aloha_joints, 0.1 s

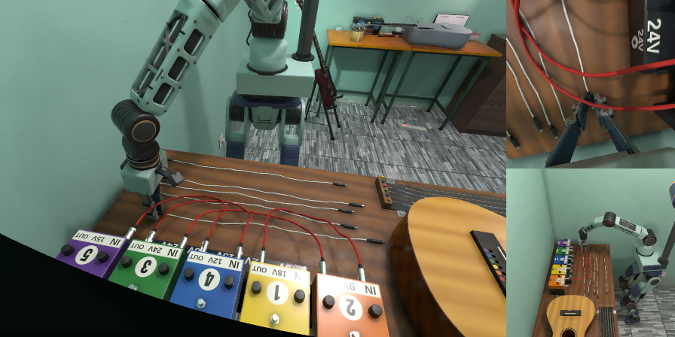R joints 5 60 -29 85 28 39 51, 545 -267 22, 0 -15 -99, 100 -5 0, 18. Torso joints 397. Base. Camera 908 25 545, -72 -6 -69, -9 100 1
[0.079, 1.042, -0.508, 1.487, 0.481, 0.681, 0.896, 0.13, 0.397, 0.000, 0.000, 0.000]

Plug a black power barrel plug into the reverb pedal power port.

[0.075, 1.044, -0.506, 1.492, 0.483, 0.675, 0.898, 0.13, 0.397, 0.000, 0.000, 0.000]
